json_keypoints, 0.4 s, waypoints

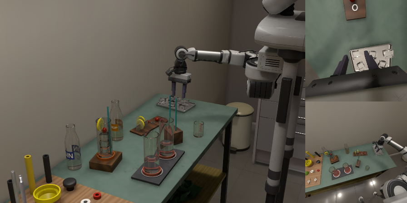R 693 -176 952, 1 8 -100, 100 -9 0, 48. Base. Camera -78 1536 1701, 44 -81 -39, -88 -47 -1
{"arm": {"points": [691.4, -186.0, 1071.3, 658.7, -173.3, 951.5, 726.8, -179.3, 951.8]}, "base": [0.0, 0.0, 0.000]}

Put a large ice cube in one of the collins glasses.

{"arm": {"points": [683.7, -201.9, 1071.9, 650.2, -196.8, 951.8, 718.2, -203.3, 952.0]}, "base": [0.1, 0.1, 0.000]}
